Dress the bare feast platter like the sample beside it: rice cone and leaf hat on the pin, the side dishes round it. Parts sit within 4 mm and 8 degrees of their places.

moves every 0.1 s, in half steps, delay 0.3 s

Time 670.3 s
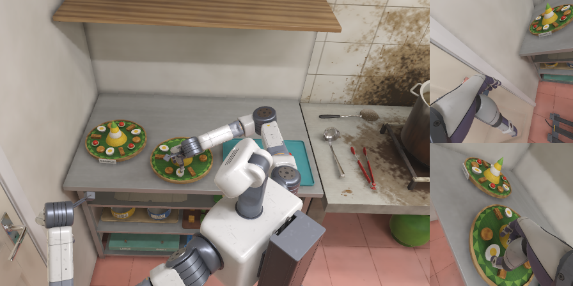C543 R471799531500600500448500586033t515514624i515580626m506543574r490541566l478539560e561737538 L385756417500600500572500430096t515512623i521394624m504394625r487393622l472396602e415756334

R616500518
R617502522
R616502525
R615504526
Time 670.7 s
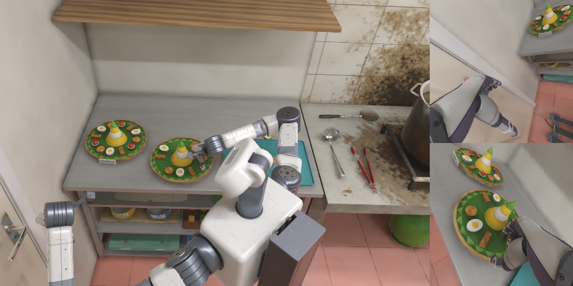C543 R494797533500600500448500586033t515514624i515580626m506543574r490540566l479539560e586735536 L384756417500600500572500430096t515512623i521394624m504394625r487393622l472396602e415756334

R614506529
R614506529
R613506530
R614508532e590500397
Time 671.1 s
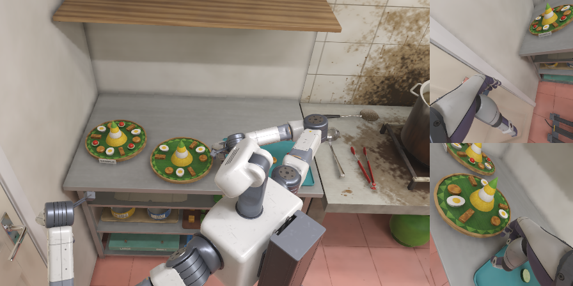C543 R516798538500600500448500586033t515514624i515580626m506543574r490540566l479539560e612736526 L385756417500600500572500430096t515512623i521394624m504394625r487393622l472396602e415756334

R612510533e576504401
R612510536e565504404
R610510537
R610512537
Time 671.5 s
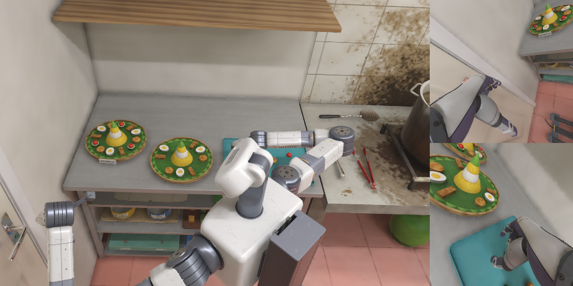C543 R539799544501600500448500585033t515514624i515580626m506543574r490540566l479539560e632736508 L385756417500600500572500430096t515512623i521394624m504394625r487393622l472396602e415756334

R609512536
R606514535e526488438
R590512530
R567510522
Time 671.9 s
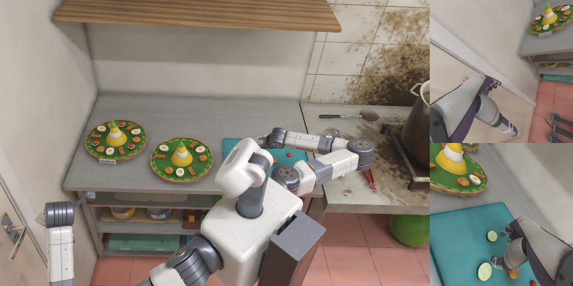C543 R560801551500600500448500586033t515514624i515580626m506543574r490540566l479539560e643735490 L385756417500600500572500430096t515512623i521394624m504394625r487393622l472396602e415756334

R540506513500500500500
R518504507
hold
R500500500
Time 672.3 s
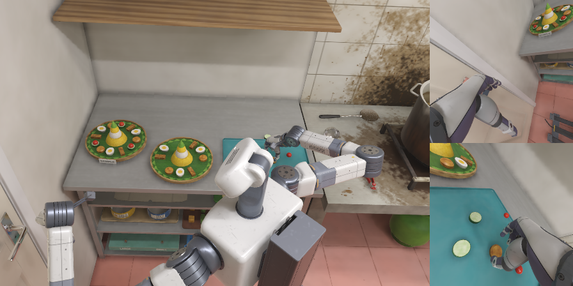C543 R578804557500600500448500586033t515514624i515580626m506543574r490540566l479539560e647733480 L385756417500600500572500430096t515512623i521394624m504394625r487393622l472396602e415756334

hold
hold
R500516500
R502532499500502500500
R502538499
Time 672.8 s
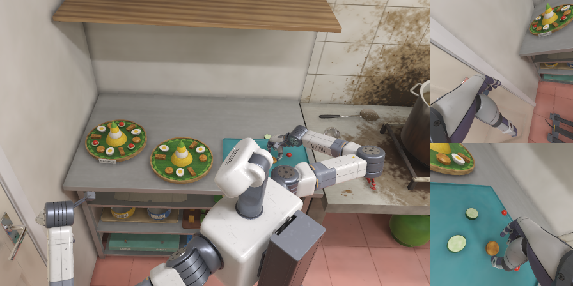C543 R580804558500600500448500586033t515514624i515580626m506543574r490540566l479539560e647732480 L385756417500600500572500430096t515512623i521394624m504394625r487393622l472396602e415756334

R500532500
R500524500
R500516500
R500508500
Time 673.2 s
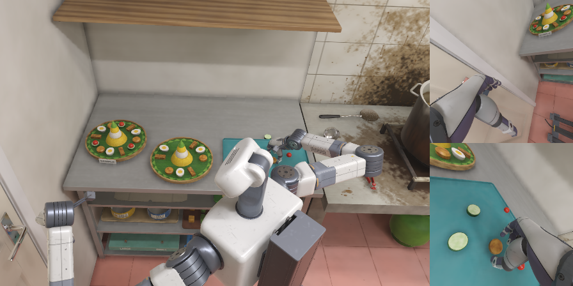C543 R581809558500600500449500586033t515514624i515580626m506543574r490540566l479539560e647733481 L385756417500600500572500430096t515512623i521394624m504394625r487393622l472396602e415756334

hold
hold
hold
Rt500505500i500494499
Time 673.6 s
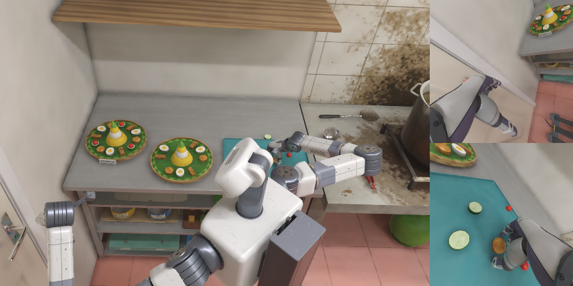C543 R580812558500600500449500586033t515514624i515580626m506543574r490540566l479539560e647733482 L385756417500600500572500430096t515512623i521394624m504394625r487393622l472396602e415756334

hold
Ri500494500
Rt500504500i500496500
Rt500504500i500496500
Rt500504500i500495500
Rt500504500i500495500
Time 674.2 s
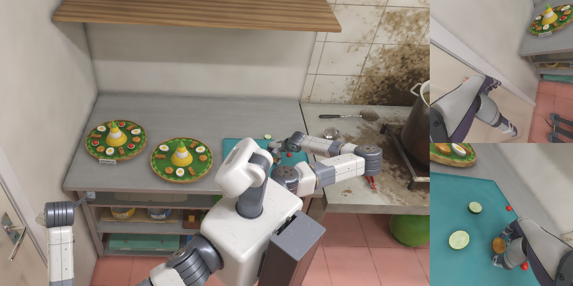C543 R580812558500600500449500586026t515518624i515574625m506543574r490540566l479539560e647733482 L385756417500600500572500430096t515512623i521394624m504394625r487393622l472396602e415756334

Rt500503499i500497499
Rt500505499i501495499m500500497r500500497l500500498
hold
R498492501t500507499i500494499m500500497r500500497l501500497
R496478501498500501500i500494499m500500497r500500497e502504493
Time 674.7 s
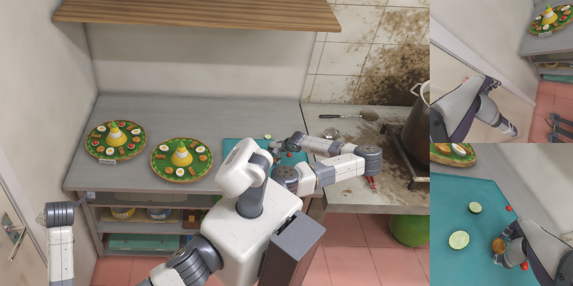C543 R580812558500600500449500586021t515521624i515571625m506543574r490540566l479539559e647733482 L385756417500600500572500430096t515512623i521394624m504394625r487393622l472396602e415756334

R478464504498498501500m500500497l501501498
R446458508500494500500m500500497r500501497l500500498
R414462515500490500500
R396470518500486500500m500501498l500501498
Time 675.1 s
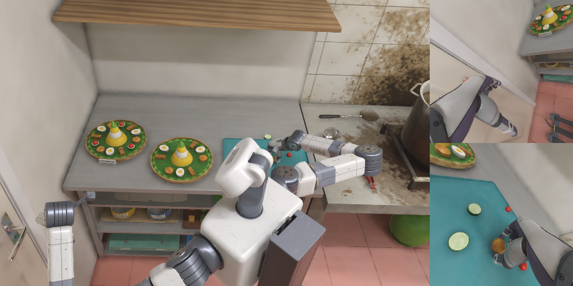C543 R580810558500600500449500586020t515522624i515570625m506544570r490540562l479539556e647733482 L385756417500600500572500430096t515512623i521394624m504394625r487393622l472396602e415756334

R390476520500484500500
R389482518500484500500
R389486518500484500500
R389488518500484500500
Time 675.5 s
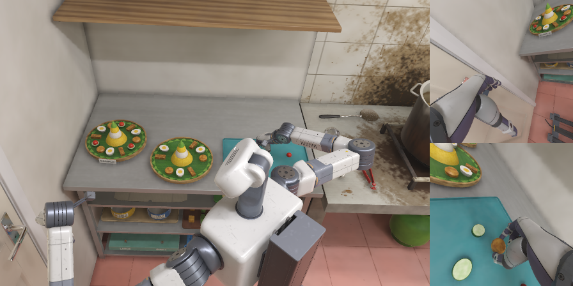C543 R563803561500600499443500582020t515522624i515570625m506544567r490541560l479540554e643734491 L385756417500600500572500430096t515512623i521394624m504394625r487393622l472396602e415756334

R386490518500484500500
R386492518500484500500
R386494518501484502500
R389494518501484502500
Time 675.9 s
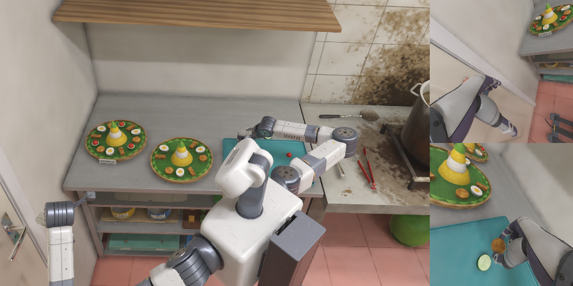C543 R542800564500600499434501575020t515522624i515570625m506544567r490541559l479541554e632735508 L385756417500600500572500430096t515512623i521394624m504394625r487393622l472396602e415756334

R389496518500484500500e411500564
R389498518500484500500e406496561
R387498520501484502500
R389500518501486502500
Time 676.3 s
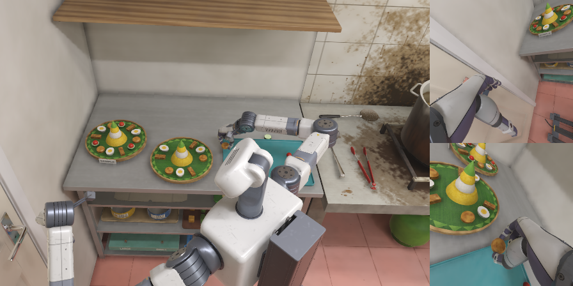C543 R519799567500600499426500568020t515522624i515570625m506544567r490541559l479541554e617737522 L385756417500600500572500430096t515512623i521394624m504394625r487393622l472396602e415756334

R386500518500484500500
R386502518500484500500
R389502518501484502500
R389504518501484502500e390500520
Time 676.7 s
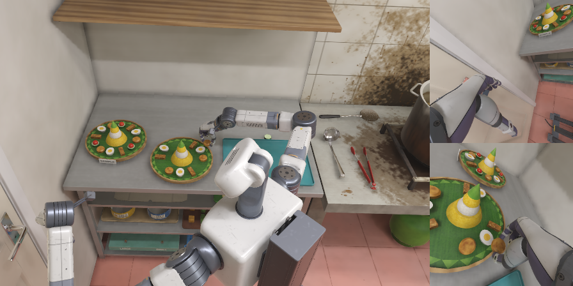C543 R497799571500600499420501560020t515522624i515570625m506544567r490541559l479541554e598736532 L385756417500600500572500430096t515512623i521394624m504394625r487393622l472396602e415756334

R390506517501484502500e390504513
R393506518503484500500
R411510514502486499500
R436508511500488500500
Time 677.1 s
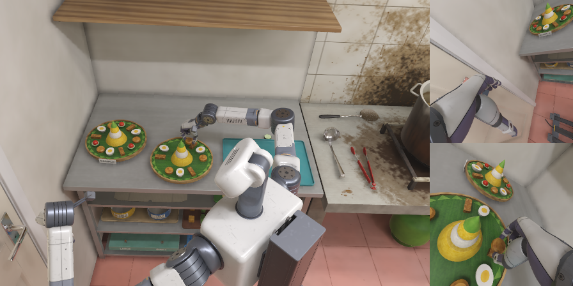C543 R478799574500600499414501551020t515522624i515570625m506544567r490541559l479541554e577737538 L385756417500600500572500430096t515512623i521394624m504394625r487393622l472396602e415756334

R462506506
R482502503501496502500
hold
hold
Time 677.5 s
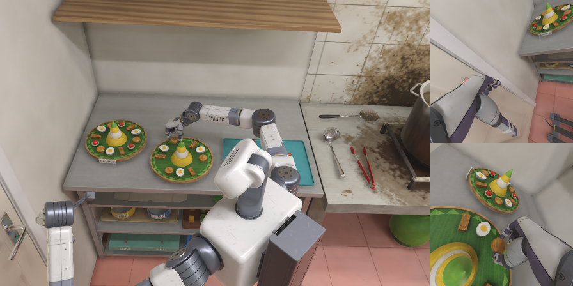C543 R459801577501600499409501542020t515522624i515570625m506544567r490541559l479541554e558740538 L384756417500600500572500430096t515512623i521394624m504394625r487393622l472396602e415756334

hold
R500514500
R497526500
R497534500
R498530501
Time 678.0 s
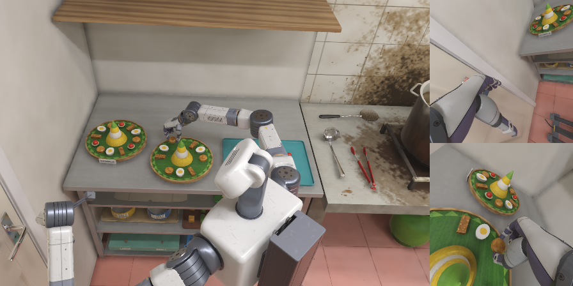C543 R458801577500600500409500541020t515522624i515570625m506544567r490541559l479541554e555741537 L385756417500600500572500430096t515512623i521394624m504394625r487393622l472396602e415756334

R501524502
R500514500
hold
R500502500
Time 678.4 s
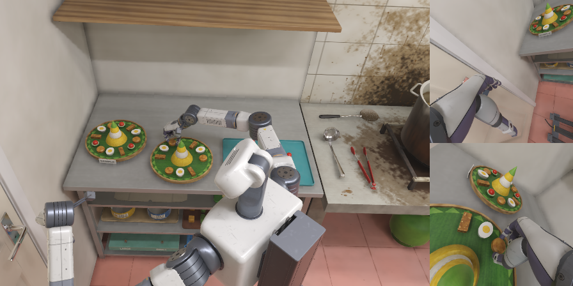C543 R458807577500600500409501541020t515522624i515570625m506544567r490541559l479541554e554743537 L385756417500600500572500430096t515512623i521394624m504394625r487393622l472396602e415756334

hold
hold
Rt500503500i500497500
Rt501500500i500499500
Rt500498500i500502500
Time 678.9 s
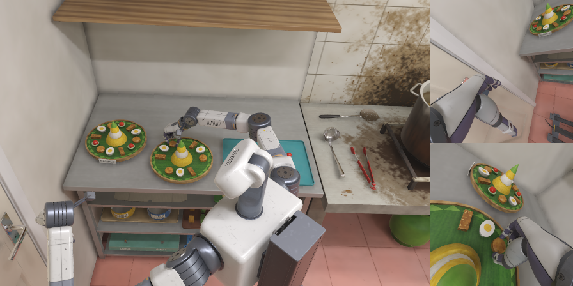C543 R458809577500600500409500541020t515522624i515570625m506544567r490541559l479541554e554744537 L385756417500600500572500430096t515512623i521394624m504394625r487393622l472396602e415756334

Rt500496500i500504500
Rt499492500i500509500m500500502r500500502l500499501
Rt500494500m500499505r500499504l500500502
Rr500499505l500500503
Rm500499505r500499504l500500503
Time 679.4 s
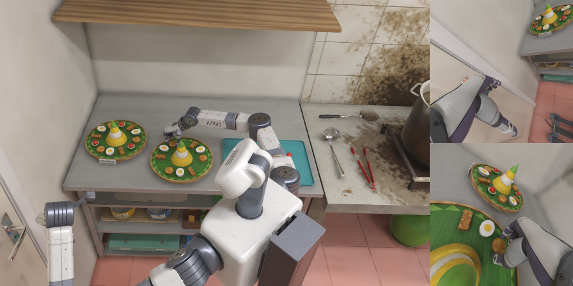C543 R458809577500600500409500541024t515520624i515572625m506544566r490541559l479541554e554744537 L385756417500600500572500430096t515512623i521394624m504394625r487393622l472396602e415756334

Rm500500503r500500502
Rr500500502l500500502
R500492500m500500501l500500501
R500478500m500500501
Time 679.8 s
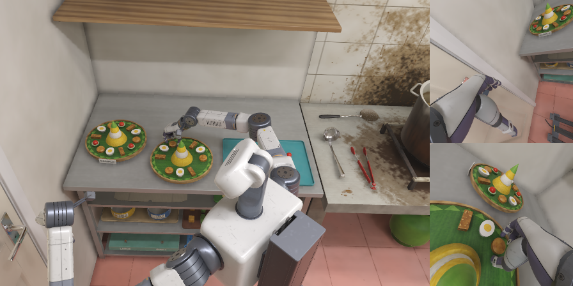C543 R458809577500600500409500541032t515514624i515580625m506543572r490540564l478540556e554744537 L385756417500600500572500430096t515512623i521394624m504394625r487393622l472396602e415756334

R517466512l501499501
R547464532e536482505
R576468548e555484506
R596480548500498500500e571490504
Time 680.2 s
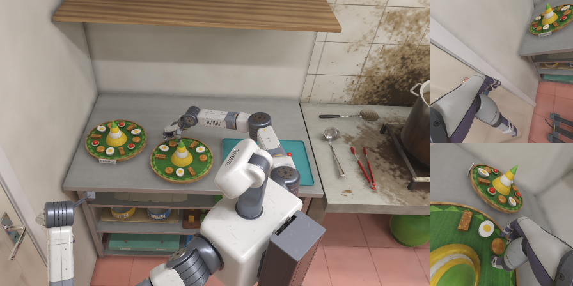C543 R458807577500600500409500541033t515514624i515580625m506543574r490540566l478540558e554744537 L385756417500600500572500430096t515512623i521394624m504394625r487393622l472396602e415756334

R607490542e583496500
R609494536e585498496
R610496533500498500500e586498491
R610498527
